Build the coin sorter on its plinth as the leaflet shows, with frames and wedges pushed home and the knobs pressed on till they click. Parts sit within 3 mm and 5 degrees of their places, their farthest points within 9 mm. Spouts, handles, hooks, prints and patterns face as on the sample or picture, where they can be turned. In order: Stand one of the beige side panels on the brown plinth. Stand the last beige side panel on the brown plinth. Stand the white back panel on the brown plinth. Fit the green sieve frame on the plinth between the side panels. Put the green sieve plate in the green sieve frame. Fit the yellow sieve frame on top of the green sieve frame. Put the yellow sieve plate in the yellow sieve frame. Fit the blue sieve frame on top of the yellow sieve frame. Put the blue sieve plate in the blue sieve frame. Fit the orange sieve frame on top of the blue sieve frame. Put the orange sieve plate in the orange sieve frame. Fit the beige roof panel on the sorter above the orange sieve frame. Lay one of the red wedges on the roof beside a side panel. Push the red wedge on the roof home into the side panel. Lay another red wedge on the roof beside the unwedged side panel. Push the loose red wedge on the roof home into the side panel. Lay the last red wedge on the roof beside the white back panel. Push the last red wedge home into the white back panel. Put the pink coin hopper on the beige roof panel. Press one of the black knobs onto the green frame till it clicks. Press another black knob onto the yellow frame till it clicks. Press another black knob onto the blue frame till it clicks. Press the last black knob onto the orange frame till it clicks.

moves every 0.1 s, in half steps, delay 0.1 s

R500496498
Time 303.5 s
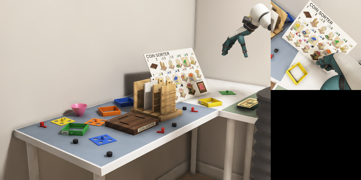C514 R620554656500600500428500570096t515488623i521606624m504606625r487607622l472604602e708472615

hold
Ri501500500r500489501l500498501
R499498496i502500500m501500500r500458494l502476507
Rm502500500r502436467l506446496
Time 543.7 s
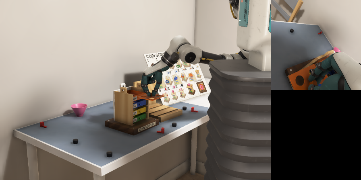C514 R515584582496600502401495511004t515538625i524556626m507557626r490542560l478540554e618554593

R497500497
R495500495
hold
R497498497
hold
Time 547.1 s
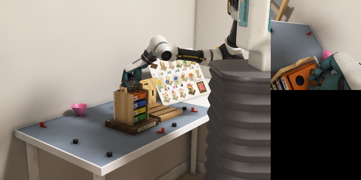C514 R494584601494600504401493512004t515538625i524556626m507558626r490542560l478540554e601549604

R500500490
R500500490
R498500492
R499500496498500500500
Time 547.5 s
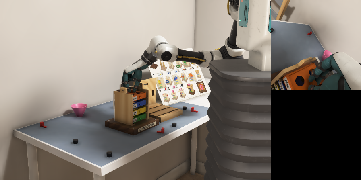C514 R494585600494600504401493512004t515537625i524555626m507557625r490542560l478540554e600551602

R500502498496500501500
R500504500
R499510502496500499500
R499514504496500499500
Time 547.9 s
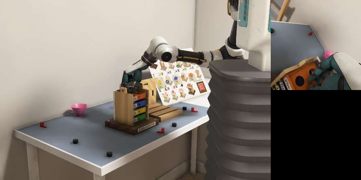C514 R494586600493600502401493512004t515537625i524555626m507557625r490542560l478540554e601551602

R499514504496500501500
R498512500498500500500
hold
R500500498
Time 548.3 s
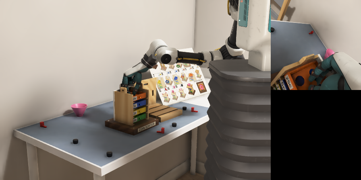C514 R494589601493600500401494512004t515537625i524555626m507557625r490542560l478540554e601550602

hold
R500500498
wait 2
R500498498
Rt500503499i500499500m500498500
Rt500501500i500499500m500499500
Rt500498500i500502500m500502500
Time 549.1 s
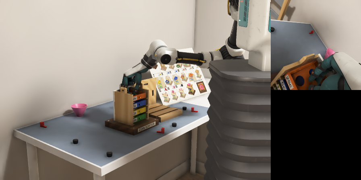C514 R494589601494600499401494512005t515537625i524556626m507558626r490542560l478540554e601551602

Rt500496500i500504500m500504500
Rt500494499i500506499m500506499r500500501l500500501
Rt500494499r500499503l500500502
Ri500503500m500501500r500498503
Ri500501500m500499500r500498503l500500502
